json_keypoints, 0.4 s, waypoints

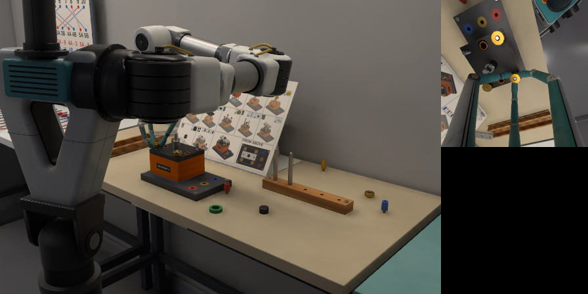R 494 72 113, 2 2 -100, -31 95 1, 18, tips 0 -14 198, 13 8 198, -14 8 199. Base. Camera -668 -609 532, 88 36 -31, 38 -92 -1
{"arm": {"points": [492.3, 70.1, 232.9, 500.1, 54.0, 112.8, 488.6, 89.9, 113.1], "thumb": [0.0, -13.7, 198.4], "index": [13.2, 8.3, 198.4], "middle": [-14.1, 8.4, 198.5]}, "base": [0.0, 0.0, 0.000]}

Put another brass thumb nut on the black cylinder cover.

{"arm": {"points": [496.3, 72.6, 235.0, 501.5, 53.1, 114.9, 490.8, 92.3, 115.0], "thumb": [0.0, -16.1, 198.6], "index": [13.7, 9.2, 198.5], "middle": [-15.1, 8.6, 198.6]}, "base": [0.1, -0.4, 0.000]}
